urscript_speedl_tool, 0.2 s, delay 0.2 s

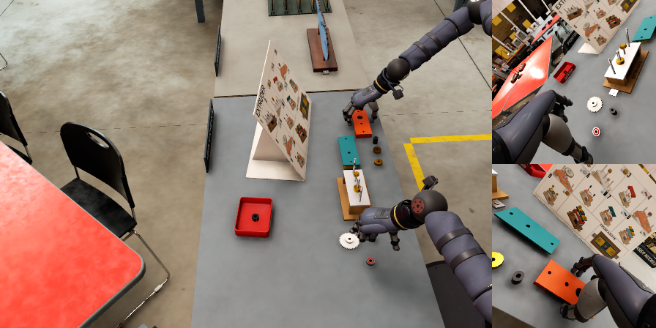R 334 1061 1277, 0 100 0, -100 0 1, 63, tips 15 8 124, 24 86 125, 6 86 125, -10 40 66, -21 39 60. L 255 972 703, 0 100 0, 86 0 -51, 70, tips 15 12 123, 15 -101 125, 6 -44 75, -10 -40 66, -21 -39 60. Base. Camera 1923, -5 70 71, 100 7 0

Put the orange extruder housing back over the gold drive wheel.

speedl(in_tool([0.000, 0.000, 0.000, 0.00, 0.00, 0.00]), a=5) # right
rq_move(129) # right
set_thumb([0.000, 0.008, 0.000]) # right
set_index([0.000, -0.018, 0.000]) # right
set_middle([0.000, -0.018, 0.000]) # right
set_ring([0.000, 0.000, 0.000]) # right
set_little([0.000, 0.000, 0.000]) # right
speedl(in_tool([-0.001, 0.000, 0.002, 0.00, 0.00, 0.02]), a=5) # left
rq_move(135) # left
set_thumb([0.001, -0.021, -0.028]) # left
set_index([0.000, 0.000, 0.000]) # left
set_middle([0.000, 0.000, 0.000]) # left
set_ring([0.000, 0.000, 0.000]) # left
set_little([0.000, 0.000, 0.000]) # left
set_base([0.000, 0.000, 0.00])
